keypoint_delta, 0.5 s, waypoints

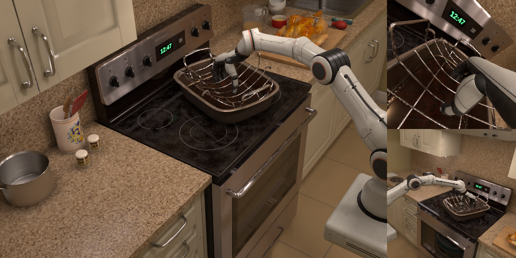R 86 1059 1753, -2 100 1, -60 -2 80, 89, tips 22 9 176, 30 120 178, 6 119 178, -17 118 173, -39 117 155. Camera 1126, -3 59 80, 100 5 0

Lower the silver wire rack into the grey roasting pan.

R501536499490499513508499489t499525499i500486499m500493499r500496499l502500500
